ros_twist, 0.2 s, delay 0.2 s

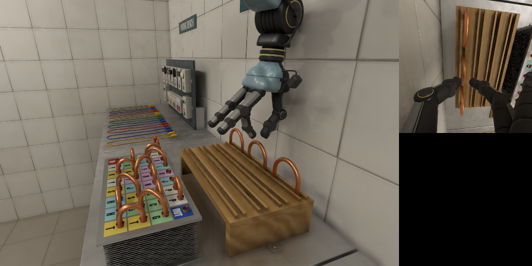R 851 -135 190, -11 0 -99, -99 0 11, 16, tips 0 -21 176, 30 124 157, 0 18 179, -30 124 157. Camera 512 -628 382, 31 89 -32, 94 -33 -2

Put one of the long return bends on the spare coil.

twist: {linear: {x: 0.000, y: 0.000, z: 0.000}, angular: {x: 0.00, y: 0.00, z: 0.00}}
gripper: {position: 0.017}
thumb: {thumb_x: 0.000, thumb_y: 0.000, thumb_z: 0.000}
index: {index_x: 0.000, index_y: 0.000, index_z: 0.000}
middle: {middle_x: 0.000, middle_y: 0.000, middle_z: 0.000}
ring: {ring_x: 0.000, ring_y: 0.000, ring_z: 0.000}
